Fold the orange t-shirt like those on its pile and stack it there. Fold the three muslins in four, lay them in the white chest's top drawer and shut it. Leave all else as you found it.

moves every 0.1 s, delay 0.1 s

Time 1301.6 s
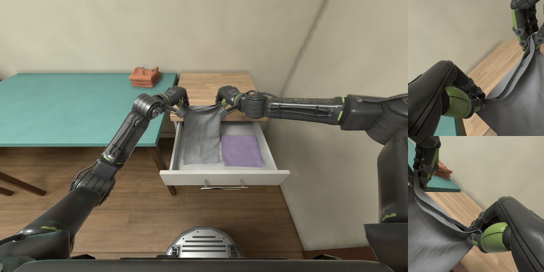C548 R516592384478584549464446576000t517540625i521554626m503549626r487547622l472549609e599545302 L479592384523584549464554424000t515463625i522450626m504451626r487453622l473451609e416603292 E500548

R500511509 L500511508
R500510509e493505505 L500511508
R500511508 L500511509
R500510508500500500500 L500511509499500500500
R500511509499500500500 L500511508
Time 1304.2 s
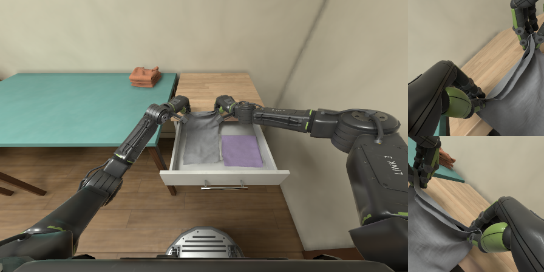C548 R516610396478585548464447577000t517540625i521554626m503549626r487547622l472549609e591559307 L479609396522585548464553423000t515463625i522450626m504451626r487453622l473451609e421605292 E500548

R499499488 L500499487
R499499487 L500499486
R500500487e504497498 L500500486499500501500
R500501488499500500500e505497497 L501500486
R499500488e505500497 L500500487
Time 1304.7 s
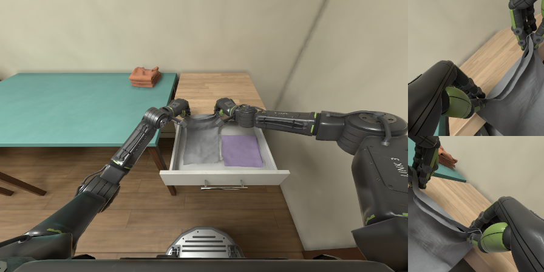C548 R516610390478585547464448577000t517540625i521554626m503549626r487547622l472549609e594558306 L479610390522586547464552422000t515463625i522450626m504451626r487453622l473451609e419608289 E500548

R499501487e503501498 L500501487
R500501487500500499500e503500498 L500501486499500500500
R500501488e503501498 L500502486
R500505487499499500500e503504498 L500504487
R500504487e504505497 L500504487
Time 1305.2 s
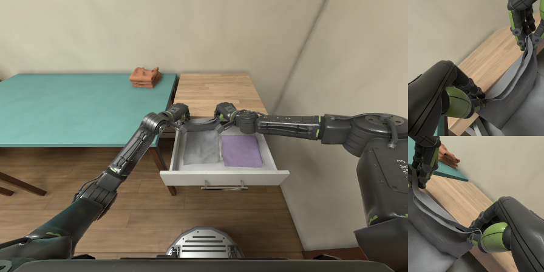C548 R516612384479586546464449578000t517540625i521554626m503549626r487547622l472549609e597559304 L479612383521586546464551422000t515463625i522450626m504451626r487453622l473451609e417611284 E500548

R500504487499500499500 L500504487499500500500
R500504488 L500504488
R500505489 L500505488499500501500
R499505489499500500500 L500506488
R500505489 L500505488
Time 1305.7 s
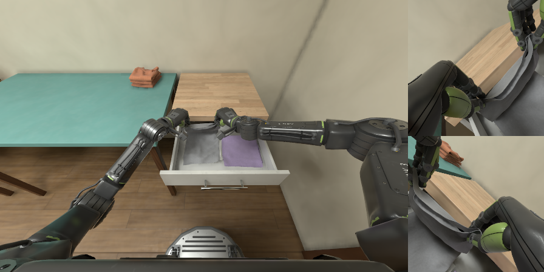C548 R516615378479587545463450578000t517540625i521554626m503549626r487547622l472549609e599561302 L479614376521587545464550421000t515463625i522450626m504451626r487453622l473451609e415613280 E500548

R500506489499500500500 L500505488499501500500
R500506489 L500507488
R499507489499500499500 L500507489499500501500
R500507489499500499500 L500507489
R499507489 L500507489499500501500
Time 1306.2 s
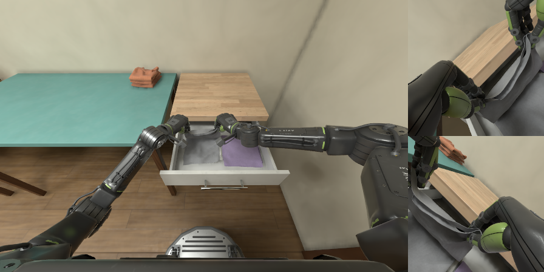C548 R516619372480588544463452579000t517540625i521554626m503549626r487547622l472549609e601563301 L479618370520588544463548421000t515463625i522450626m504451626r487453622l473451609e414616275 E500548

R500507490499500499500 L500508489
R500508490e500501500 L500508490499500500500
R500508490499500500500 L500508490498500500500
R500507490499500500500 L500507490
R500508491499500499500 L500508489
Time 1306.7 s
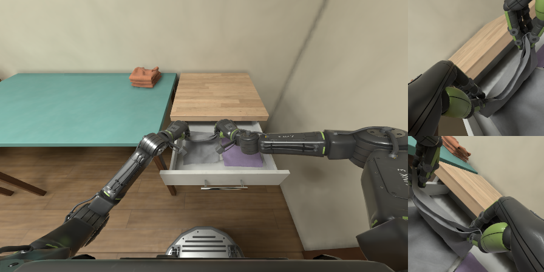C548 R516623367480589542462453580000t517540625i521554626m503549626r487547622l472549609e602565300 L479623365520589542463546419000t515463625i522450626m504451626r487453622l473451609e413618271 E500548

R500508491499500499500 L500508490499500501500
R499509490 L500508490
R500509491499500500500 L500508490
R500508491 L500508490499500500500
R500508491499500499500 L500508491
